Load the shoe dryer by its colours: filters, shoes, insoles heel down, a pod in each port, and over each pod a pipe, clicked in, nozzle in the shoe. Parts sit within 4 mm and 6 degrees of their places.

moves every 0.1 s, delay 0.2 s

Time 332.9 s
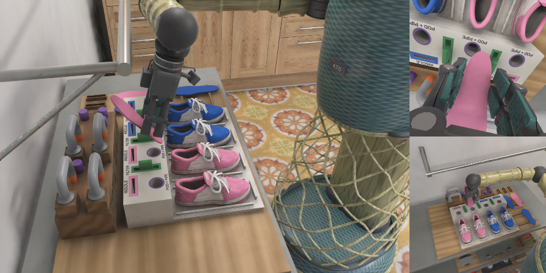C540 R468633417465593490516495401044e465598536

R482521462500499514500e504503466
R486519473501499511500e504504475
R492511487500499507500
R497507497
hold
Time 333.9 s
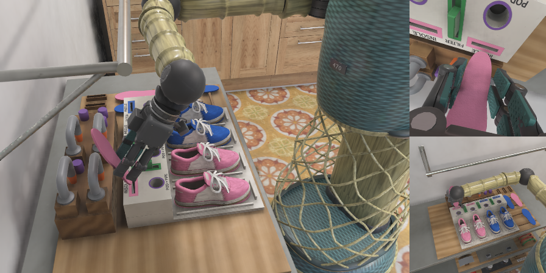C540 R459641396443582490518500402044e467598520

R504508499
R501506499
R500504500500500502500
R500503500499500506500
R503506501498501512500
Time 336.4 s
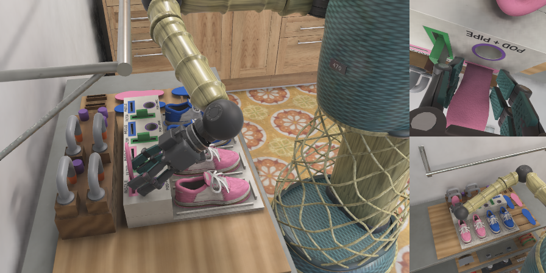C540 R465651397419558486517500402052e469590514

hold
R500500500500500500507
hold
hold
hold
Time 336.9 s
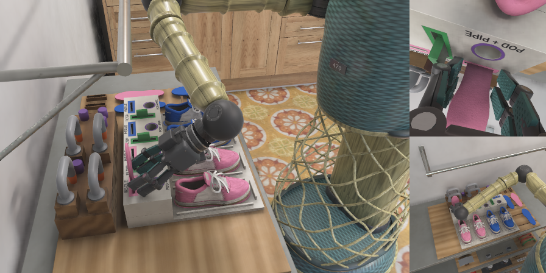C540 R465651397419558486517500402058e469590514

hold
hold
R500499499
R501499498500500500491
hold
hold
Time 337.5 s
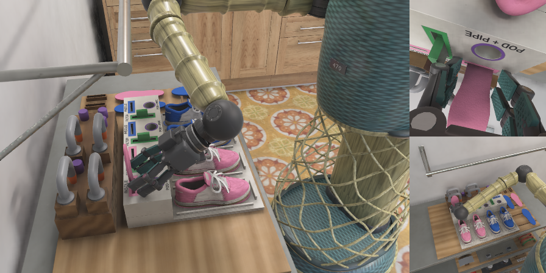C540 R465651396420558486517500402055e469590514

hold
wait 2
R500500500499500500500
R500500501498500500500
R501500501498500499500
hold
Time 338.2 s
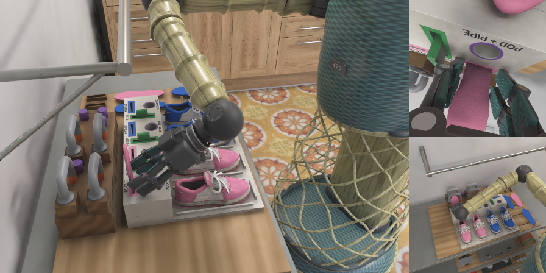C540 R465651397419557485517499402051e469590514

R500500499500500500500
R500500499
R500500500500500500507
hold
hold
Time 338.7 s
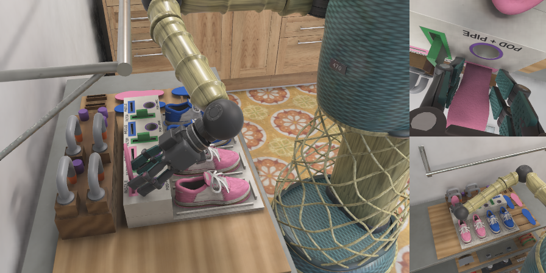C540 R465651397420558485517498402056e469590515

hold
hold
hold
R500499499501500500500
R500499499502500501491
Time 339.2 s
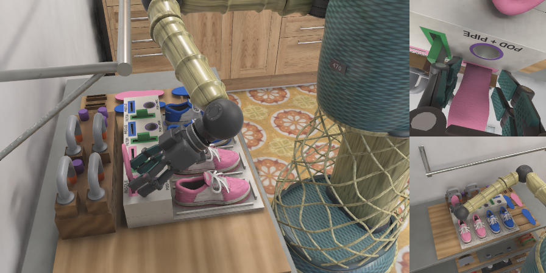C540 R465651397420558485517498402058e469590515

hold
R500500500
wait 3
R501500500499500500500
R502500501498500500500
hold
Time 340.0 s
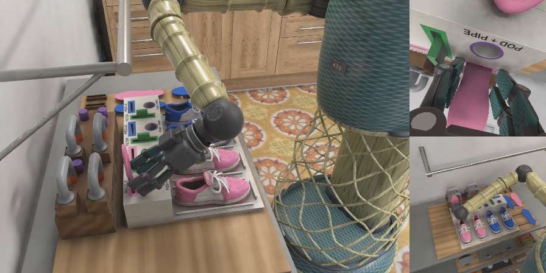C540 R465651396419557485517499402051e469590514

hold
hold
hold
R500500499499500499500
hold
hold
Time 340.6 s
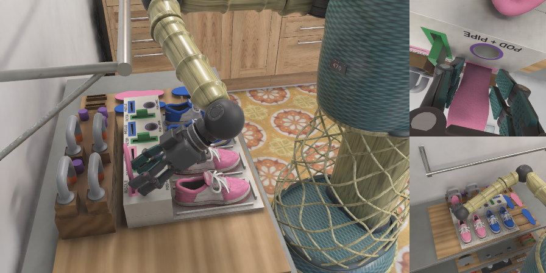C540 R465651397419557484517498402051e469590515

hold
R501500500500500500507
hold
hold
hold
hold
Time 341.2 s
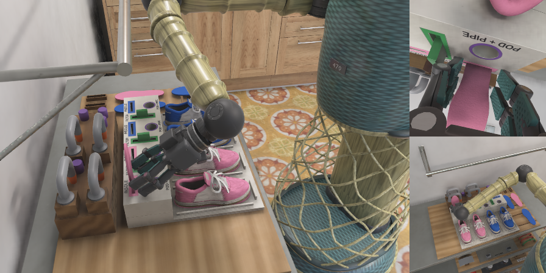C540 R465651397420557484517497402058e469590515

hold
hold
hold
R509496501e502488496
R517490504e503476496
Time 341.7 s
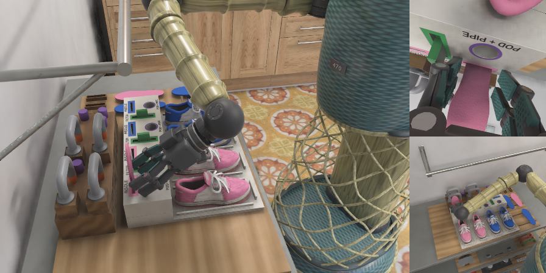C540 R465651397420558484517497402058e469590515

R519479512501500497500e501476506
R514473522502500493494e498480521
R505479536503500488500e494488539
R499488546503500484500e492495554
R494494551503500482500e493500561
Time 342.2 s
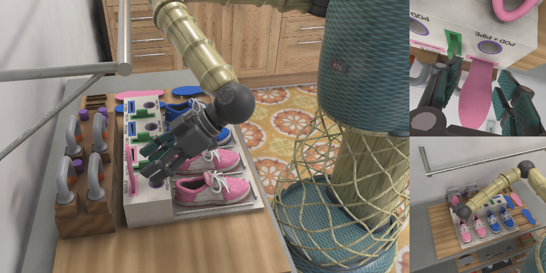C540 R472642404424563485518497402052e468580523

R492499552503500483500e495504564
R490502552503500483500e498506564
R490503552503500482500e502506561
R490504553503500482500e505506560
R490503552503499483500e507509559
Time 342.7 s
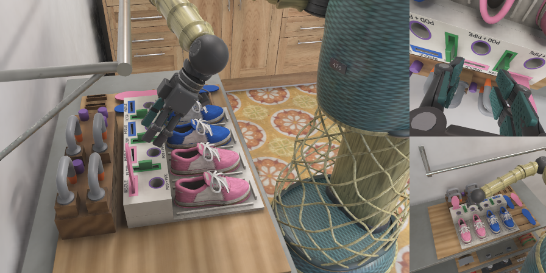C540 R468641431447584489517498402052e466581556

R490503551503499483500e509510555
R490504551503500482500e511509552
R489505552503500482500e513509550
R489505552503500483500e515509547
R490505552503500483500e516509544
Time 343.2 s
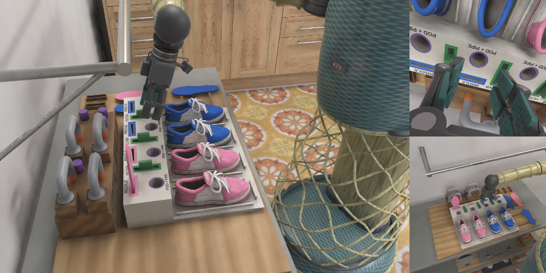C540 R463643459476597493518498402052e471586585

R490504551503500483500e516509540
R490504551503500483500e516508536
R490507551504500482500e515508532
R489509550504499482500e514508528
R489511550504499482500e513509524
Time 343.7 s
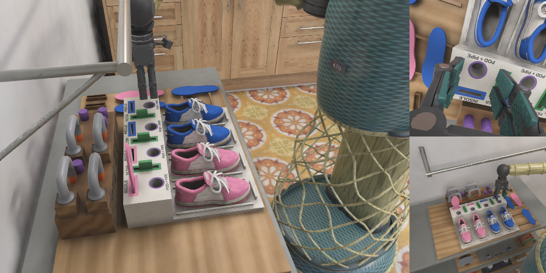C540 R457646487507600499517497402052e479590606

R491516547504500482500e511512520
R491520544504500483500
R491526541504499483500
R492529536504499483500
R494526530504500485500
